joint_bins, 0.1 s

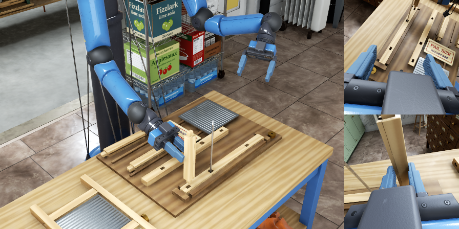R joints 19 1 83 59 -17 -62, 628 -342 154, 96 -7 -26, -7 -100 1, 27. L joints 3 23 86 52 -92 -68, 611 66 261, 20 -77 -60, -97 -25 1, 94. Torso joints 745. Base. Camera 1328 -1192 1055, -55 62 -56, 75 66 -1

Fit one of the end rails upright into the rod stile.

128 129 127 129 128 128 47 128 128 128 128 128 128 255 128 128 128 128
